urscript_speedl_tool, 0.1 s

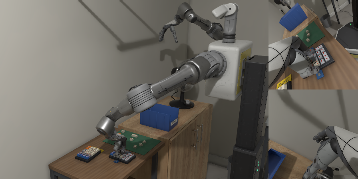R 236 265 1991, 0 100 0, -80 0 60, 104, tips 9 -10 133, 25 112 135, 7 113 135, -11 113 131. L -70 809 1398, 0 100 0, -53 0 -85, 9, tips 15 -31 134, 17 -66 135, 7 -47 74, -11 -44 66. Base. Camera 1647, 0 30 95, 100 -1 0

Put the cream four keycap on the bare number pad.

speedl(in_tool([0.000, 0.000, 0.000, 0.00, 0.00, 0.00]), a=5) # right
rq_move(0) # right
set_thumb([0.000, 0.000, 0.000]) # right
set_index([0.000, 0.000, 0.000]) # right
set_middle([0.000, 0.000, 0.000]) # right
set_ring([0.000, 0.000, 0.000]) # right
speedl(in_tool([0.000, 0.002, -0.061, 0.00, 0.00, 0.00]), a=5) # left
rq_move(220) # left
set_thumb([0.008, -0.011, 0.003]) # left
set_index([0.002, -0.012, -0.001]) # left
set_middle([0.000, 0.001, 0.010]) # left
set_ring([0.000, 0.000, 0.000]) # left
set_base([0.000, 0.000, 0.00])
